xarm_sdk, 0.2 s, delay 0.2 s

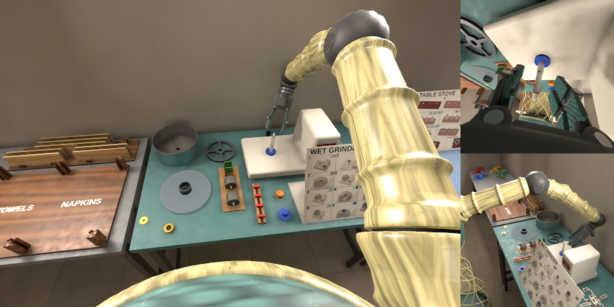R 840 -301 1012, -52 31 -79, -51 -86 0, 58. Base. Camera 131 -11 1614, 68 -8 -72, -12 -99 0
arm.set_servo_cartesian([839.8, -301.3, 1011.8, 180.0, 37.5, -30.9])
arm.set_gripper_position(443)
base.move(0.0, 0.0, 0.0)

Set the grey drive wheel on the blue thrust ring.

arm.set_servo_cartesian([869.3, -209.7, 1021.6, 179.9, 25.9, -35.6])
base.move(0.2, 0.0, 0.0)
